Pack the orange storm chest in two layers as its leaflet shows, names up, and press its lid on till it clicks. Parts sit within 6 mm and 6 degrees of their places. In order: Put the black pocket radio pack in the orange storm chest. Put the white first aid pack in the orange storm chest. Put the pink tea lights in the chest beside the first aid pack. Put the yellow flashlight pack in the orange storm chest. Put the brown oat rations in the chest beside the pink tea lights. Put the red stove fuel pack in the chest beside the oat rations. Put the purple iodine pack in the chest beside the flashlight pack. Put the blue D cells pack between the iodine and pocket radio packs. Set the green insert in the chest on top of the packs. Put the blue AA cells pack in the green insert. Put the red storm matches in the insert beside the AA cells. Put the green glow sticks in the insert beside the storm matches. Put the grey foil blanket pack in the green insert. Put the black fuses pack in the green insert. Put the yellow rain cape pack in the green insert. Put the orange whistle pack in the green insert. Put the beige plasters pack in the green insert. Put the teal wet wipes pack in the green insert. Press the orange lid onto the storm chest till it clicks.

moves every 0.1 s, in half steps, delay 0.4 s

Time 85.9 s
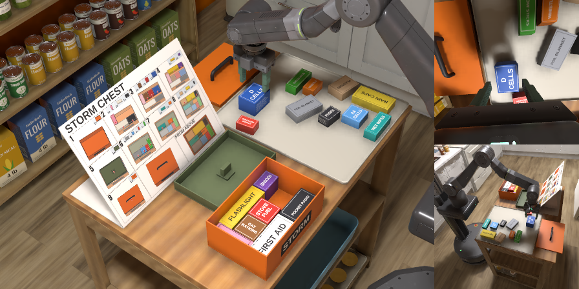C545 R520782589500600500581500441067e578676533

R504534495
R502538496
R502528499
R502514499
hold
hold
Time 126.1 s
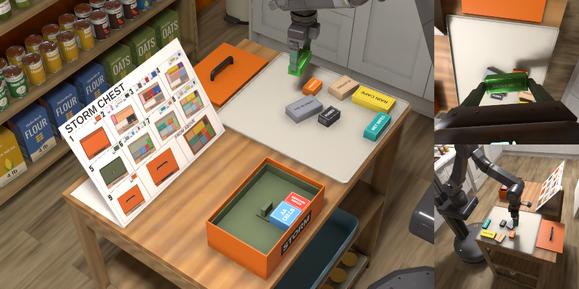C545 R552765593499600497539503592093e600656532

R491498400493462500500
R491498400493462500500
R493498401493462500500
R494498402493464500500
R493498404494464499500
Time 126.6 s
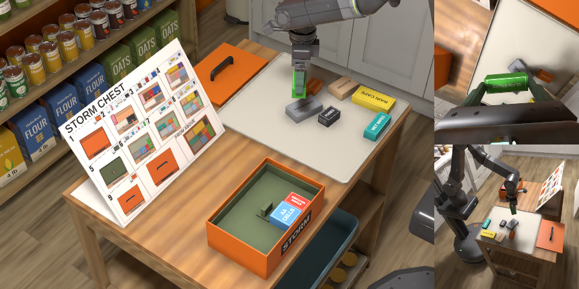C545 R549763567500600491506509599093e602649519

R492498402493462497500
R492498402493462497500
R494498402493464497500
R494498402493464497500
R494498402493464497500
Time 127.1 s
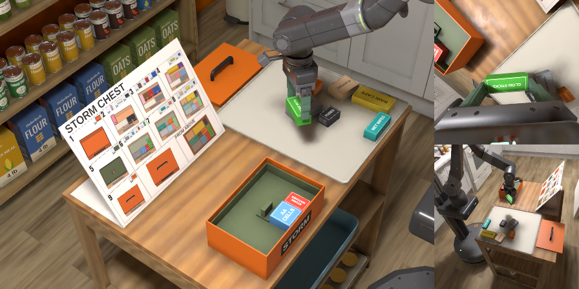C545 R547763541504599486471514595093e603646507

R493498404495464496500
R496498404495462496500
R496500408496464498500
R497506427496472498500
R498510451496482498500
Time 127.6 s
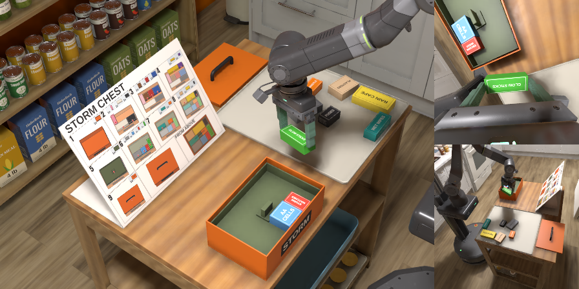C545 R544763514512598484441520579093e602644496

R499508477497490499500
hold
hold
hold
hold
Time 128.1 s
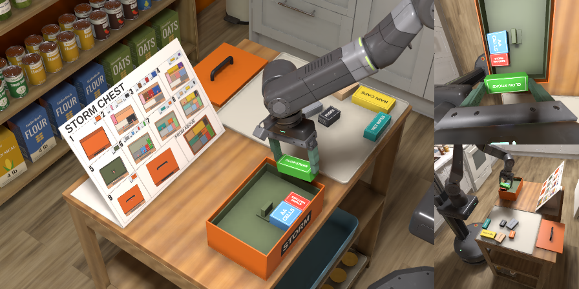C545 R543764493519597485423524559093e599645486

hold
R504498502
hold
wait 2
R501522502
R501546502502500499500
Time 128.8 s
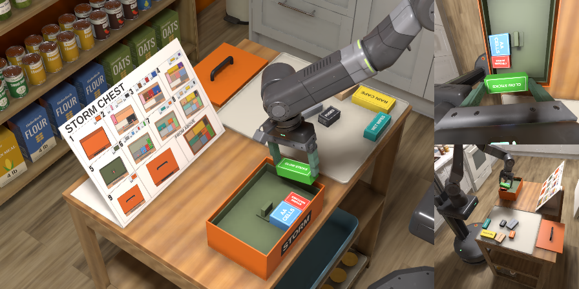C545 R543765492519597485422524557093e599646486

R503554501
R504546499
R506536498
R506526498500500500510
R506514498500500500503
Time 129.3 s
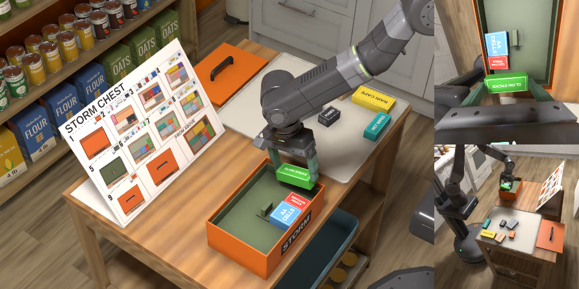C545 R543771493520597486422525557093e596647486

R504504499
hold
hold
hold
hold
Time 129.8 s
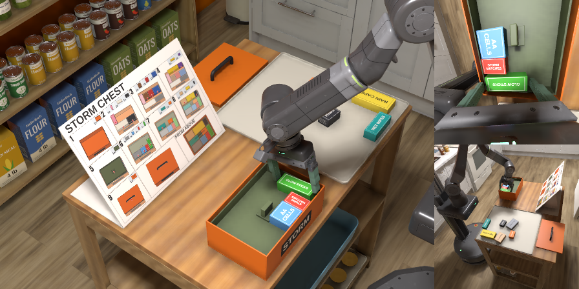C545 R543779492520597486422525557103e590651485

hold
R501498502500500500491
R499500503
R503500501
R506498498
R508498497
R509498496
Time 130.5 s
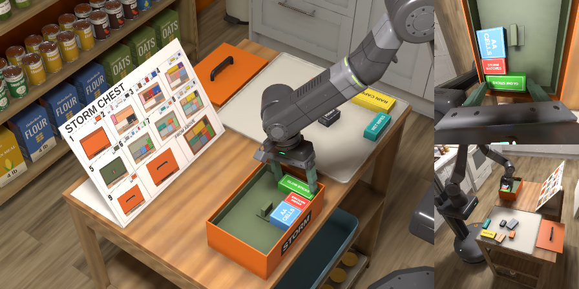C545 R543779492520597486422525557087e590651485

hold
hold
hold
R501476502498500501477
R501452504
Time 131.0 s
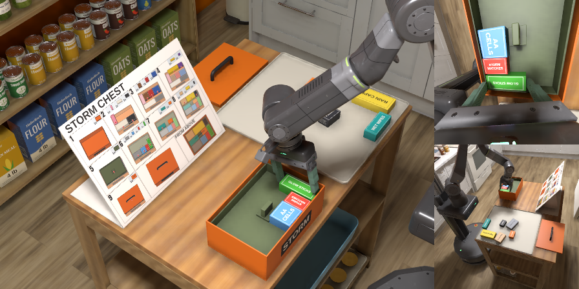C545 R544779492520597486422525557087e590651485

R503446515501502502500
R505456533504504502500
R509470564503506505500
R514482592503510505500
R516490605504512507500
R516496605506512506500
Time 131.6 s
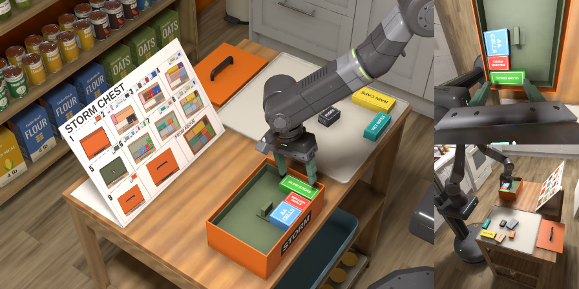C545 R544772493520597486422524558063e595648486

R517500607506512506500
R517500607507512507500
R518500606507512507500
R517498604507512507500
R516500605506512506500
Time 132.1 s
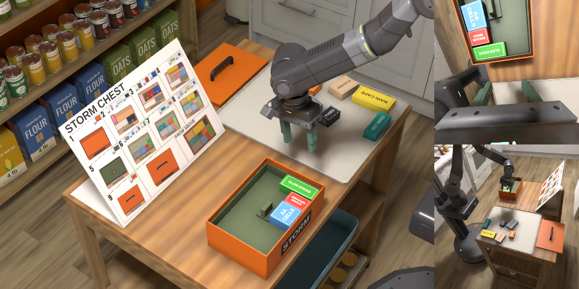C545 R547767516514598488427518565064e601645496

R516500605508512504500
R516504605508512504500
R516510603509512506500
R517524600509512506500
R515540594508512504500
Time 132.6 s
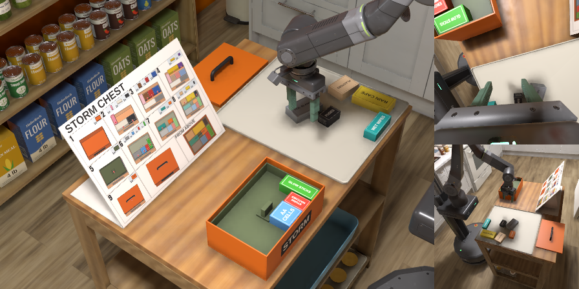C545 R551767544506599492434510574064e602646508

R511562577505510504500
R509574557505506504500
R506566530504504502500
R502548511
R501524502
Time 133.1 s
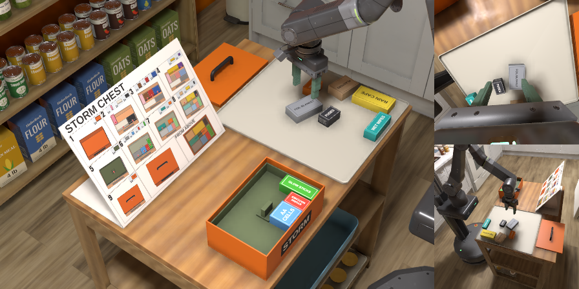C545 R555773572502600498442503582064e600652522

R502508499
hold
hold
hold
hold
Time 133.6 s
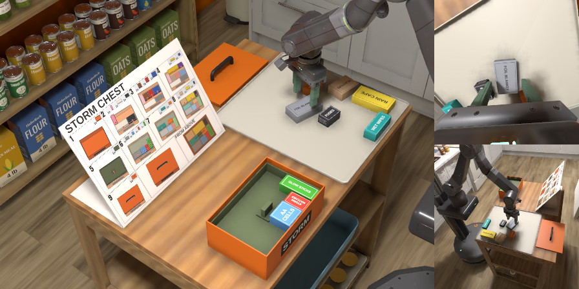C545 R556788580500600500445500584064e594660531

R501498497
R499498496
hold
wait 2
R503516501
R503532501
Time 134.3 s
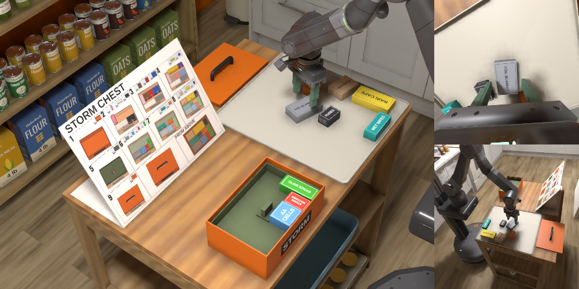C545 R556788580500600500445500584064e594660530

R503538501
R502530499
R503516498
hold
hold
R502498499500500500484
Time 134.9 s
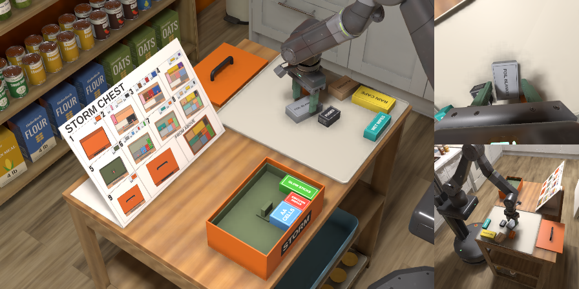C545 R556794580500600500445500584064e591663533

hold
R500500500
hold
hold
hold
hold
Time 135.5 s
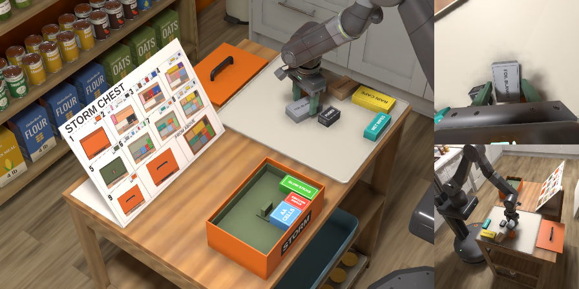C545 R556795580500600500445500584060e590664533

hold
R501474497
R501444497
R500416493
R499402484
R493404464499496498500
R485416442498494497500
R480438420496494498500
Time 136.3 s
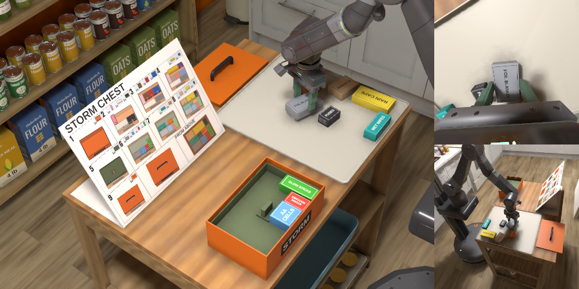C545 R556790580500600500445500584054e593661531

R475458406495494496500
R475476399495492496500
R474488397493490497500
R474496397493490497500
R473500395495492496500
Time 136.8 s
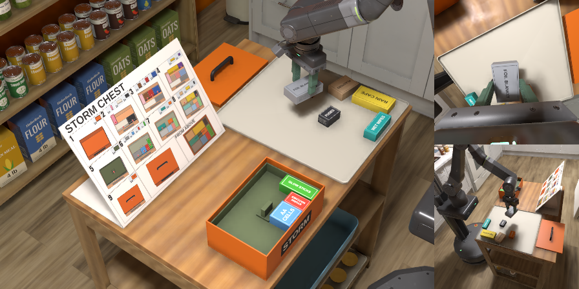C545 R553768568501600499442502582054e602649518

R473500395495492496500
R476498396493492497500
R476498396493492497500
R474498397495492496500
R473498395495492496500
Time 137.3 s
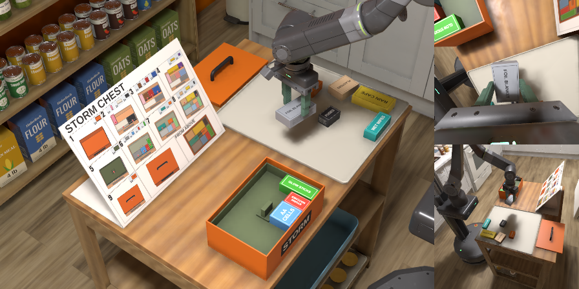C545 R545765541505600495436508577054e601646505

R476498396495490496500
R474498397495490496500
R474498397495492496500
R474500397495492496500
R475498399495492496500
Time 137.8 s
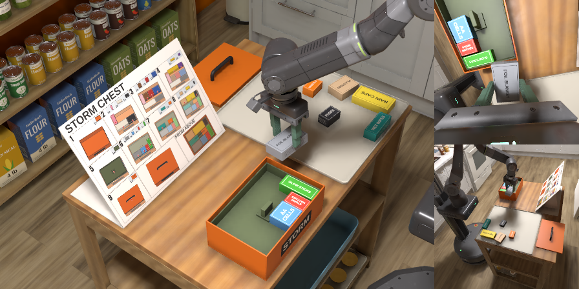C545 R538765513510599491431513571054e598646493

R475498399493492497500
R477498398495492496500
R475498399495492496500
R476500403495492496500
R482506427496494498500
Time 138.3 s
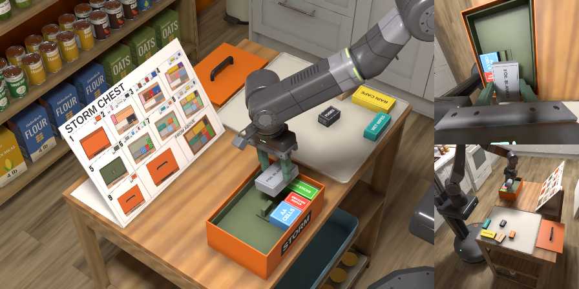C545 R530765485515598488426519565054e594649482

R490512453497496499500
R495506479497498499500
hold
R503498501
hold
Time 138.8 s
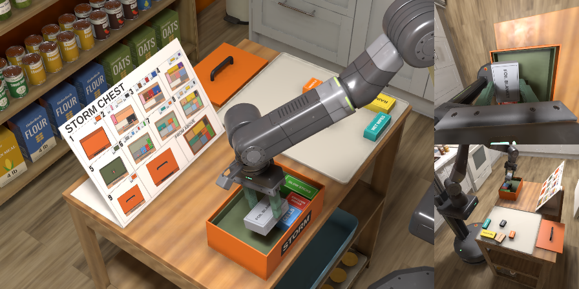C545 R523765460519597486422524558054e588654471

hold
R501498502
R502498503
R503498505
R502498503
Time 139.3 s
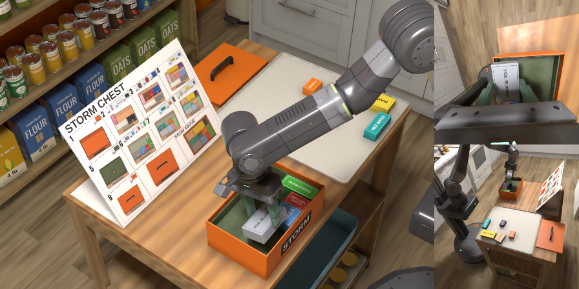C545 R523767457520597485422525557054e587655469

hold
hold
R504520499502500499500
R506542501
R504550499502500499500
R504544499
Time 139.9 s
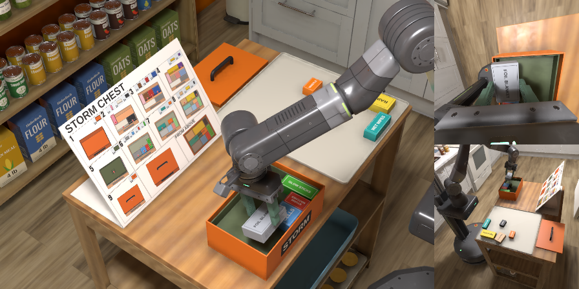C545 R523767457520597485422525557054e587655470

R506534498
R506526498501500502510
R504512499501500502504
hold
hold
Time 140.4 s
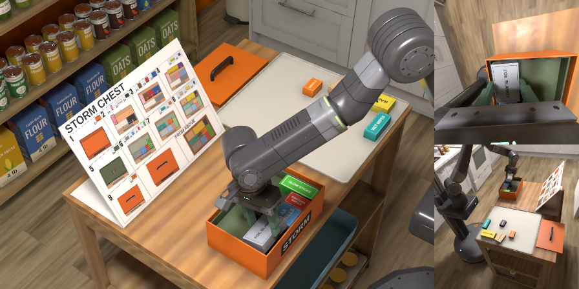C545 R523777457521597487422525558054e582659468

hold
hold
R504498499
hold
hold
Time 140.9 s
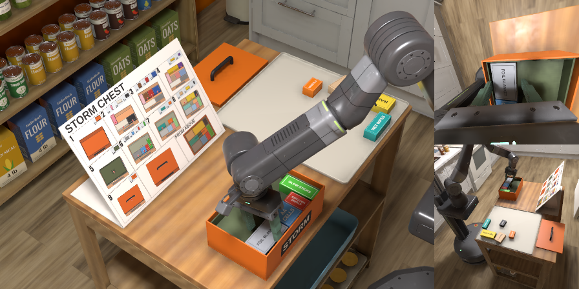C545 R523780457520597487422524558060e581660467

R501502502500500500490
R499504503
R501504502
R504500499
R508498497
R509498496
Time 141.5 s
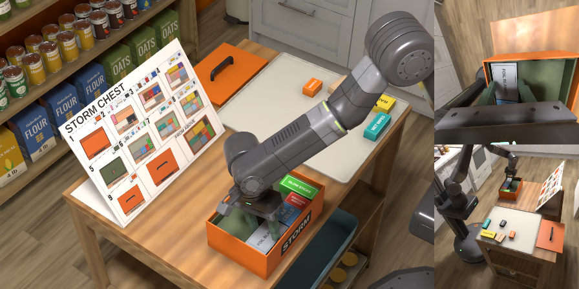C545 R524780457520597487422524558048e581660467

hold
hold
hold
R501472502
R501448504500500500497
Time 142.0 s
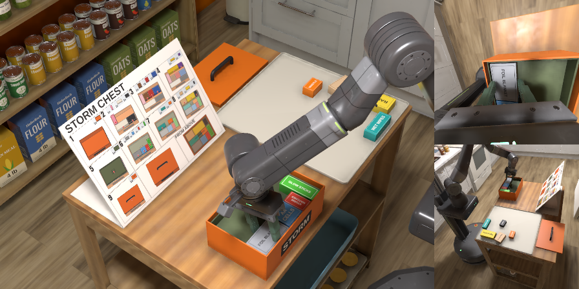C545 R524781457520597487422524558048e581660467

R505440511
R512450525
R524464556502502503500
R535478585503502505500
R543490599503502505500
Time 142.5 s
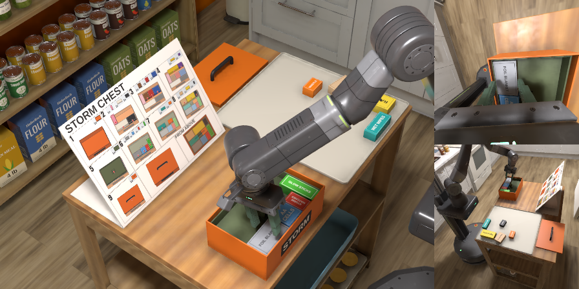C545 R524774457520597487422524558048e584658468

R544496601503504505500
R544498601503504505500
R546498600503504505500
R546500600503504505500
R546500600505502504500
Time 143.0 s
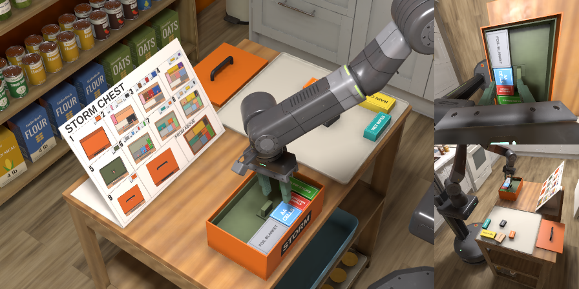C545 R532767476517598489422520560045e592650476

R544498601505502504500
R544498601505504504500
R544498601506504506500
R544500601506504506500
R546500600505504504500
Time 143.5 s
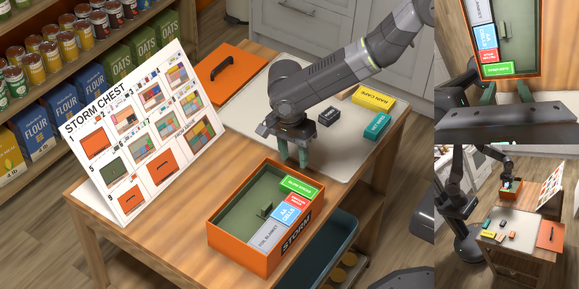C545 R543767503512599491424515563045e600645488

R544498601505502504500
R544498601505502504500
R544500601503504505500
R546504600506504506500
R543510599506504506500
